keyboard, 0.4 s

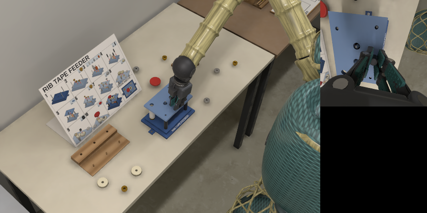R 75 1352 1104, -8 99 7, 63 10 -77, 13. Base. Camera 1486, 0 78 63, 100 0 0

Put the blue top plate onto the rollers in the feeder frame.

> f3 x13
